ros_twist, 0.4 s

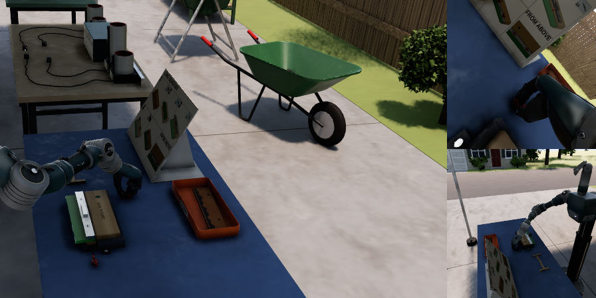R 603 -54 16, 3 1 -100, 92 40 4, 9, tips 15 33 125, 24 57 125, 6 57 125, -10 40 65, -21 39 59. Base. Camera 266 -1697 999, 34 84 -43, 94 -33 8

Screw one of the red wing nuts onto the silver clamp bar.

twist: {linear: {x: -0.002, y: -0.001, z: 0.091}, angular: {x: 0.00, y: 0.00, z: 0.00}}
gripper: {position: 0.000}
thumb: {thumb_x: 0.002, thumb_y: 0.019, thumb_z: -0.009}
index: {index_x: -0.002, index_y: -0.011, index_z: -0.006}
middle: {middle_x: 0.000, middle_y: -0.010, middle_z: -0.006}
ring: {ring_x: 0.000, ring_y: -0.001, ring_z: -0.007}
little: {little_x: 0.001, little_y: 0.000, little_z: -0.006}
cmd_vel: {linear: {x: 0.000, y: 0.000}, angular: {z: 0.000}}
